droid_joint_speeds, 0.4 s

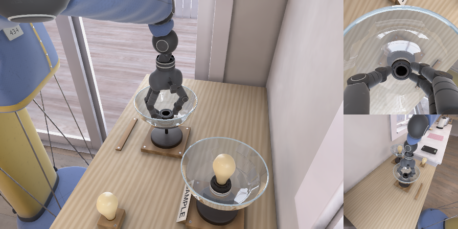R joints 114 32 -119 118 -67 11 -28, 667 -133 145, -1 0 -100, -94 -34 1, 43, tips 0 -33 177, 15 32 178, -15 32 178. Torso joints 724. Base. Camera 743 -851 713, -6 78 -63, 100 7 -1

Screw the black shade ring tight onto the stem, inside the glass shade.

[-0.08, 0.05, 0.11, 0.00, -0.08, -0.04, 1.74, 0.82, 0.000, 0.000, 0.000, 0.000, 0.000, 0.000, 0.000, 0.000, 0.000, 0.002, 0.000, 0.000, 0.000]
